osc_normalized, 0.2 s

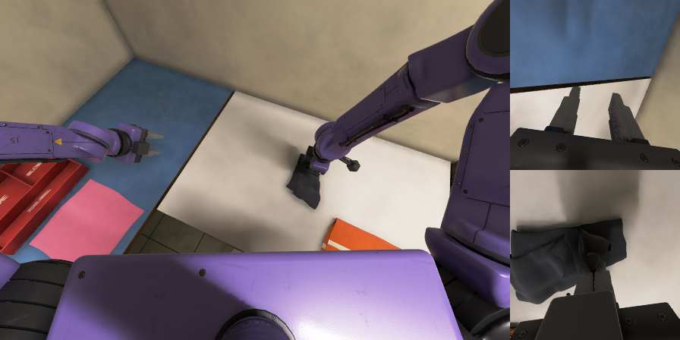R 435 -211 829, 17 -6 -98, 92 -34 18, 6. L 473 302 920, 52 -25 -82, 74 -35 57, 42. Base. Camera 111 -1 1460, 44 -1 -90, -2 -100 0

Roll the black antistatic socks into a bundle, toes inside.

[-0.046, 0.028, -0.088, 0.032, 0.083, 0.004, 0.98, 0.000, 0.000, 0.000, 0.000, 0.000, 0.000, 0.11, 0.000, 0.000, 0.000]
